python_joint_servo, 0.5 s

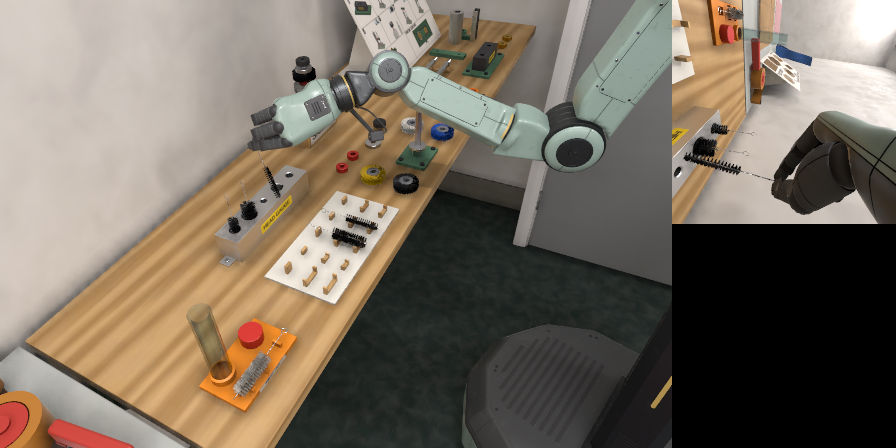R joints -31 13 101 39 -47 -99, 618 431 198, 83 34 -45, -27 94 21, 0, tips 20 49 148, 23 64 149, 8 54 75, -14 51 67. Torso joints 707. Base. Camera -47 881 684, 54 -51 -67, -73 -68 -7
arm.servo_j([-0.544, 0.234, 1.768, 0.675, -0.821, -1.727])
arm.gripper.move(0.000)
arm.move_thumb(0.020, 0.049, 0.148)
arm.move_index(0.023, 0.064, 0.149)
arm.move_middle(0.008, 0.054, 0.075)
arm.move_ring(-0.014, 0.051, 0.067)
torso.move(0.707)
base.move(0.000, 0.000, 0.000)

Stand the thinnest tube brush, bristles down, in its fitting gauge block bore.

arm.servo_j([-0.548, 0.174, 1.685, 0.956, -0.574, -2.179])
arm.move_thumb(0.022, 0.057, 0.146)
arm.move_index(0.024, 0.056, 0.146)
arm.move_middle(0.008, 0.053, 0.076)
